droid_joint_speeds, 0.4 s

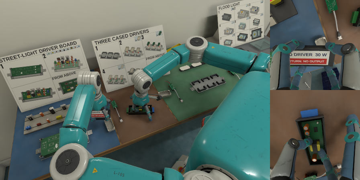R joints 97 15 -82 76 89 -81 1, 461 51 25, 8 0 -100, 18 98 1, 20, tips 0 -16 124, 83 0 118, 0 17 124, -83 0 118. L joints 82 51 -62 85 -91 96 -41, 537 232 94, 1 0 -100, -2 -100 0, 62, tips 0 37 122, 38 0 123, 0 -38 123, -39 0 123. Torso joints 341. Base. Camera 96 412 713, 51 -46 -73, -71 -70 -5

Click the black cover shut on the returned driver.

[0.00, 0.00, 0.00, 0.00, 0.00, 0.00, 0.00, 0.84, 0.000, -0.020, 0.005, 0.000, 0.000, 0.000, 0.000, 0.021, 0.008, 0.000, 0.000, 0.000, 0.00, 0.00, 0.00, 0.00, 0.00, 0.00, 0.00, 0.63, 0.000, 0.000, 0.000, 0.000, 0.000, 0.000, 0.000, 0.000, 0.000, 0.000, 0.000, 0.000, 0.000, 0.000, 0.000, 0.000]
